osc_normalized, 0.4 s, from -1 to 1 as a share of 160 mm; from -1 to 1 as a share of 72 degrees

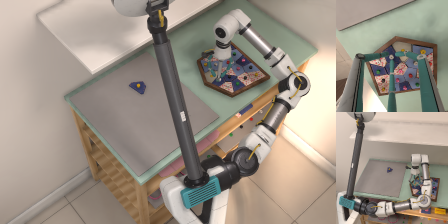R 622 -375 48, 0 0 -100, 83 -56 0, 22, tips 0 -17 199, 15 9 199, -15 9 199. Base. Camera -341 362 1445, 52 -26 -81, -45 -89 0

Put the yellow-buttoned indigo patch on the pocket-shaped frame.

[0.196, 0.498, 0.040, 0.000, -0.002, -0.226, 0.74, 0.000, 0.000, 0.000, 0.000, 0.000, 0.000, 0.000, 0.000, 0.000, 0.000, 0.000, 0.000]
